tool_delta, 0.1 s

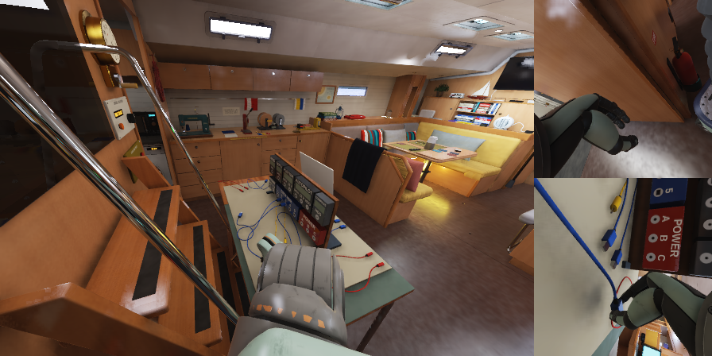R 170 639 448, 53 74 -40, 60 0 80, 5, tips 12 27 104, 13 51 105, 5 38 53. L -211 903 -388, 0 100 1, 91 0 -42, 22, tips 12 -22 104, 18 -57 105, 4 -57 105. Base. Head -75 27. Camera 1511, 1 47 88, 100 -3 0

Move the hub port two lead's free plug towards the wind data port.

R498500498500500500495t501509498i501492498m500500500 L500500500500500500501t500500500i500499500 B500500500
